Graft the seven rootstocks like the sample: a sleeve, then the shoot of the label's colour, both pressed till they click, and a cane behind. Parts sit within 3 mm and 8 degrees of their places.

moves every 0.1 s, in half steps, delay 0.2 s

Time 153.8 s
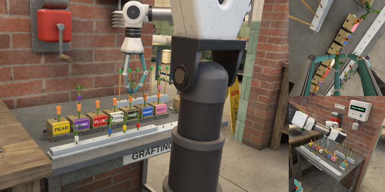C515 R493566513500600500560500420006t500491698i508506699m492504699e581487518

Rt500499500i501500500m499500500
Rt500499500i501501500m499501500
Rt500499500i501501500m499501500
R498498498t500498500i502501500m499501500
R498496498t500494500i505503500m494504500
R497494495t500491501i506503500m493504500
R491494480t500494501
R484494459t500497501i503501501
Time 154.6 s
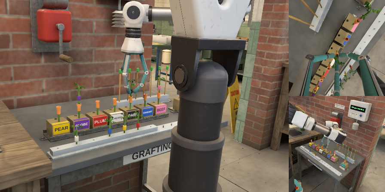C515 R493566513500600500560500420015t500487698i512507699m488507699e581487518

R476494432
R472498409
R479506385
R488518369
R500528360
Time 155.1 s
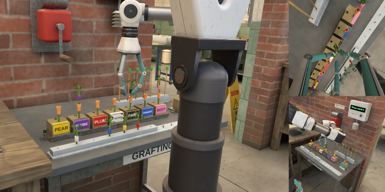C515 R489565503500600500560500420027t500480699i518510700m483510699e577489518

R505534361
R508536382
R507536406
R505544440
R503552468
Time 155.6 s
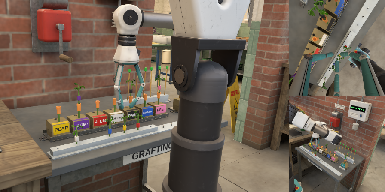C515 R489571478500600500560500420027t500480699i518510700m483510699e571496514

R502554486
R501550496
R498540498i499500500m500500501
Rm502500501
R500510500
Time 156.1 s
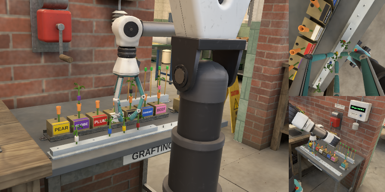C515 R489580472500600499560500420029t500480699i519510700m481510698e570502511

hold
hold
hold
R500512498t500503500i498499500m502498500
R503524496t500505500i496498500m504497500
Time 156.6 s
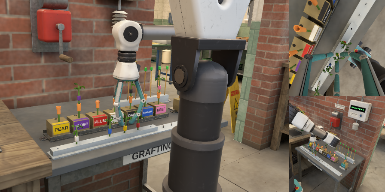C515 R490582473500600500560500420028t500480699i517510699m482510700e570503510

R505532497t500505500i496498500m504498500
R503530496t500505500i496498500m505498500
R503520496t500505500i496498500m505498500
Rt500505500i496498500m504497500
Rt500505500i496498500m504497500
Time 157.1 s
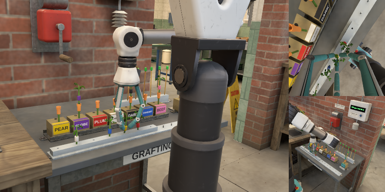C515 R490587472500600500560500420015t500487699i513507699m488507700e571504509

Rt500499500i496497500m504497500
Rt500501500i499499500m501500500
Rt500506498i494496498m506497498
Rt500511496i490494495m510495495
R498498498m510494495
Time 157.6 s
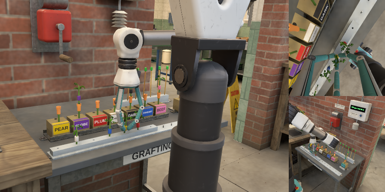C515 R490588472500600500560500420010t500488700i510506700m491505700e571505509

R498494498
R498486498i490494496m509494496
R498472498
R498454498
R490426496t500505499i494495498m506496498e487468520
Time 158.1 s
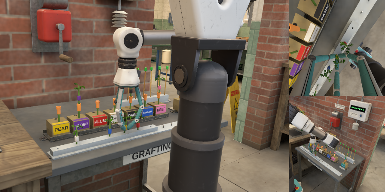C515 R490587472500600500560500420007t500491699i509506699m492505699e571505509

R479402493
R450394484
R421400476
R394420467
R376440462
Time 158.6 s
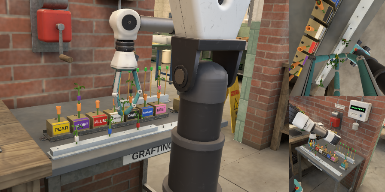C515 R486572471500600500560500420007t500490699i509506699m492505699e567500512

R366454461
R362462460
R362464464
R363466471
R371470486
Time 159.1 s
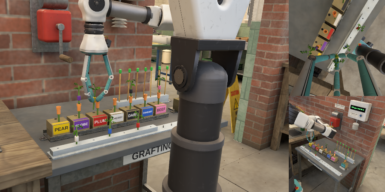C515 R465562466500600500560500420007t500490699i509505699m492505699e543496507

R384476504
R407486528
R431498542
R455510540
R476518527i493496497m506495497
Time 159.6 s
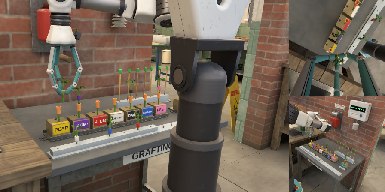C515 R441557464501600500560499420007t500490699i509505699m492505699e522490499

R490516511
hold
R498504500
hold
hold
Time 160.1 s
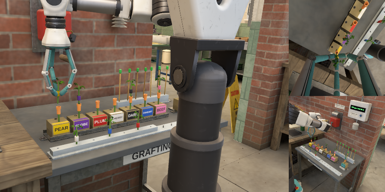C515 R435559469500600500560500420007t500490700i509506699m491504699e520489497

hold
R502506498t500508497i492493496m509495496
R504514499t500513495i486490493m515491493
R504520499t500516493i482487491m519489491
R502522498t500516494i481487491
R500524498t500516494i480487491m520488491
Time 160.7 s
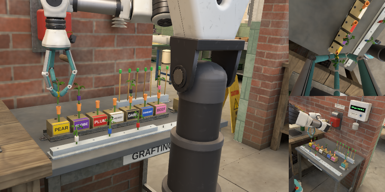C515 R435560470500600500560500420007t500490699i509506699m492504699e520489497

R497528495
R497528495t500517494i479486490m521488490
R495528495i479485490
R499524496t500518493i478485489m523487489
R499528496t500521492i475483488m525486488
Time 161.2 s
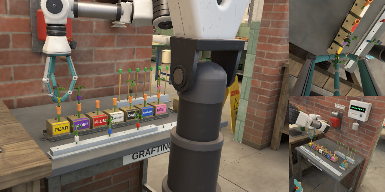C515 R435565469500600500560500420006t500491699i509506699m492504699e520491496

Rt500521491i474485487m526486487
hold
R500514498
R500506498
R500500498
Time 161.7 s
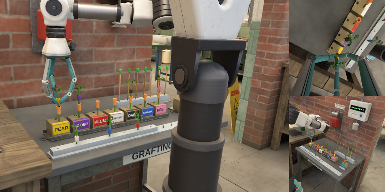C515 R435566469500600500560500420005t500492698i509506698m493504698e520492495

R500496498
R500496498
hold
hold
R501498496t500516494i480487491m520489491
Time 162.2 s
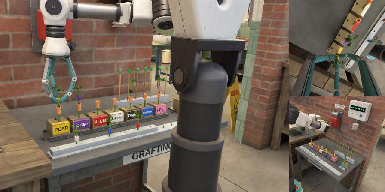C515 R435566469500600500560500420006t500492698i508507698m493504698e520491496

R501500496t500505499i493496498m507496498
Rt500499500i501500500m499500500
Ri501501500m499501500
Rt500499499i501501499m499501499
R498498498t500499500i501501500m498501500
R500496498t500494500i505503500m494504500
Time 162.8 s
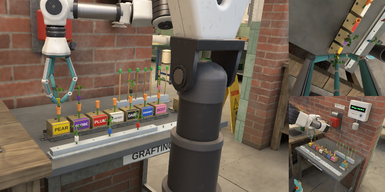C515 R435566469500600500560500420010t500489699i510508698m491505699e520491496

R502494498t500491501i507503501m493504501
R520494499m494504501
R540494502t500497501i503500501
R561494501
R570496495
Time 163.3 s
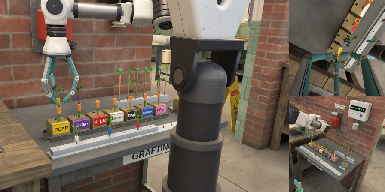C515 R436565469500600500560500420027t500480699i517511699m483509699e521491496

R570504466
R563516433
R554528401e515542484
R544536383
R533538390
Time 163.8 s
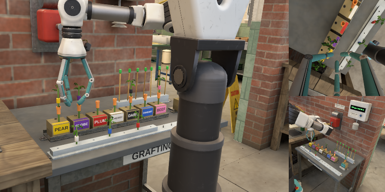C515 R449566465499600500560500420027t500480700i518510699m483510699e530494501

R524540409
R515546442
R509554469
R504556486
R501550494
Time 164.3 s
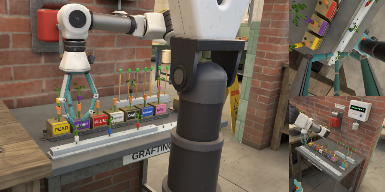C515 R454573448500600500560500420027t500480700i518510699m483510699e529502496

R498534498
hold
hold
hold
hold
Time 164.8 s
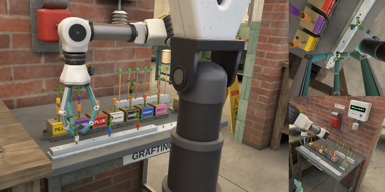C515 R455582446500600500560500420027t500480700i518510699m483510699e530506494

R502512498t500503500i498499500m502499500
R502524500t500505500i496498500m504498500
R502532500t500505500i496498500
R500530500t500505500i496498500m504498500
R500520498t500505500i496498500m504497500
Rt500505500i496498500m504497500
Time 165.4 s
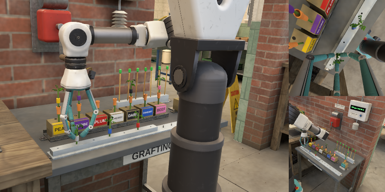C515 R455586447500600500560500420018t500485700i514508699m486508699e531507493

Rt500505500i496497500m504497500
R500500498t500505500i496497500m504498500
Rt500503499i497498499m504498499
Rt500507497i491495496m509495496
Rt500508496i489494495m511494495
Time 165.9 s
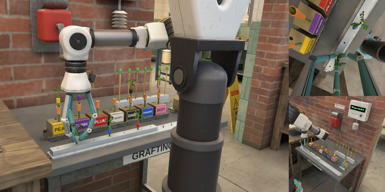C515 R455588447500600500560500420009t500491700i510506700m490506700e531508493

hold
R500494498
R500488498
R498472498
R500458500
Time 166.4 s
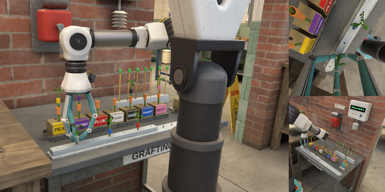C515 R455588447500600500560500420007t500492699i509506699m491505699e531508493

R506444511
R520438527
R540436557
R558436580
R569436602
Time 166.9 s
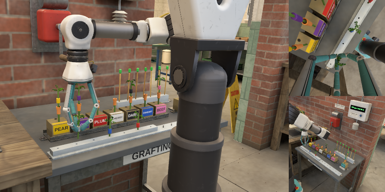C515 R457579449500600500560500420006t500492699i509506699m491505699e532505496

R576438609
R577438613
R579440614
R577440615
R573442617
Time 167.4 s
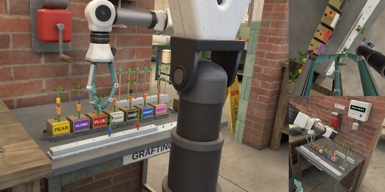C515 R470567469499600500560500420006t500492699i509506699m492505699e548497509

R555448616
R533458612
R503474600
R479490582t500506498i491495496m509493496
R473506555
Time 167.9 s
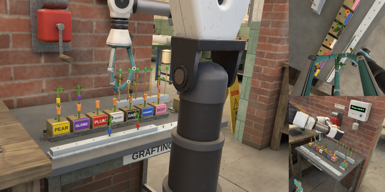C515 R482558490500600500560500420006t500492699i509506699m492505699e566488517

R477516531
R488516514
R495512503
hold
hold
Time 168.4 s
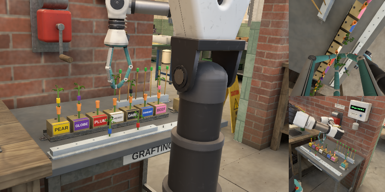C515 R478559501500600500560499420007t500491699i509506699m491504699e565486518

hold
hold
R500504500t500512495i483491493m517491492
R500512500t500520492i475486488m526486487
R500520500i474486487m527485486
R500522500i473485487
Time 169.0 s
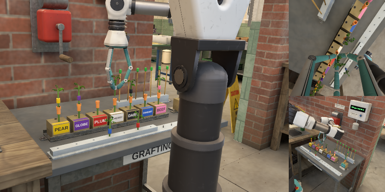C515 R478560502500600500560500420006t500492699i509506699m491504699e566487518

R500524498
R498528498
R499528496
R497528495
R499524496
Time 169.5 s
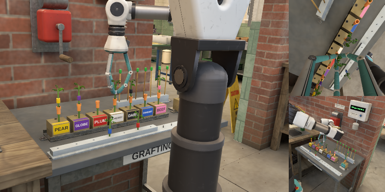C515 R478565502500600500560500420006t500493698i509506699m491504699e566489517

R499526496i474486488m527487487
R501526496t500520492i474485488m526486488
hold
R501514496
R501506496
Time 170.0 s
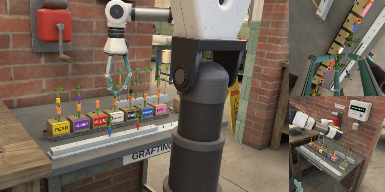C515 R478566502499600500560500420005t500493698i510506698m492504698e565490517

R501500496
R501496496
R501496494
hold
hold
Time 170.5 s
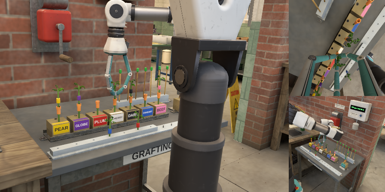C515 R478566502500600500560500420005t500493698i509506698m492504698e565489517

hold
Rt500510496i487492494m513493494
R501500496t500501500i499500500m500500501
Rt500499500i501501500m499501500
Rt500499500i501501500m499501500
Rt500499499i501501500m499501499
R499498496t500498500i502501500m498501500
R498496498t500491500i507504500m493504500
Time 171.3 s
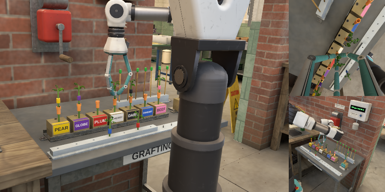C515 R478566502500600500560500420010t500490699i511506699m490505699e565489517

R502494498t500490501m493504501
R516494500t500493501i504502501m495504501
R536492502
R556492503
R568490503
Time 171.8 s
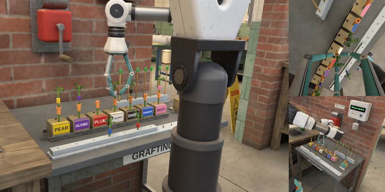C515 R478565502500600500560500420027t500480699i518510699m483509699e566489517

R556486492
R538484476
R528482450
R532486426
R547496408
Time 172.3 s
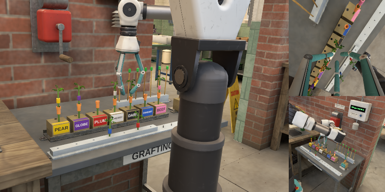C515 R489564502500600500560500420028t500479700i518510700m483510700e576488518

R560510402
R558540414
R547568432
R527588458
R514592478
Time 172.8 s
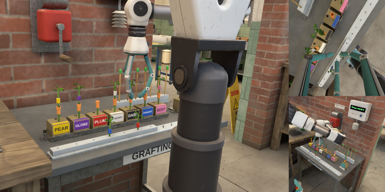C515 R497563488500600500560500420028t500479700i518510700m483510700e581491517

R504578490
R503560494
R502544498
hold
hold
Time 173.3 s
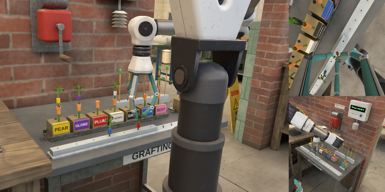C515 R501578481500600500560500420029t500479700i518510700m482511700e584498513

hold
hold
R496512497t500506500i495498500m505497500
R496524497
R496532497t500506500i495498500m505497500
R496530497t500506500i495497500m505497500
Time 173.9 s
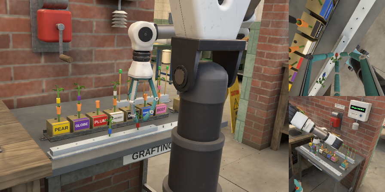C515 R501582481500600500560500420026t500481700i517509700m483510700e584499512

R499520496t500506500i495497500m505497500
Rt500506500i495497500m505497500
Rt500501500i499499500m501499500
R500502498t500504498i494496497m506496497
Rt500508496i488493495m511494495
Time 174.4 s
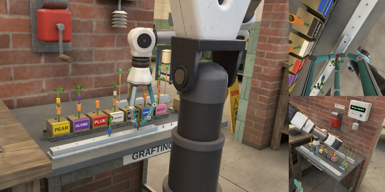C515 R501587481500600500560500420009t500490700i510506700m491506700e583501511

Rt500509496
hold
R500498498m510494496
R500494498t500507498
R498488498
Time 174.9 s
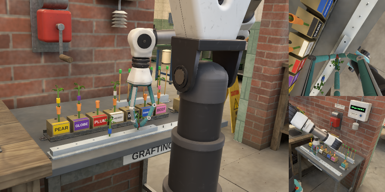C515 R501588481500600500560500420007t500491699i510506699m492505699e583501511

R498472498t500506498i490494496m508495496
R496452497t500505499i492495497m507496498
R480426497
R460404498
R430396497m507497497
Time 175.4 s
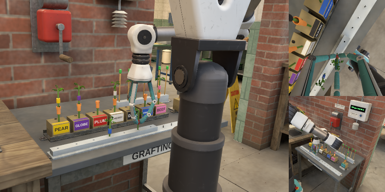C515 R501585481500600500560500420007t500491699i509506699m492505699e583500512

R405400497
R385410500
R376418503
R376428515
R384442529
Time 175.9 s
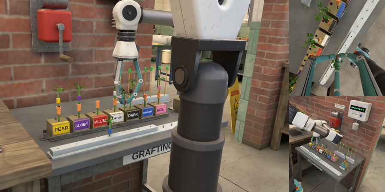C515 R486565481500600500560500420007t500491699i509506699m492505699e570495515

R404464542
R427486551
R455504544
R475516529
R488516512
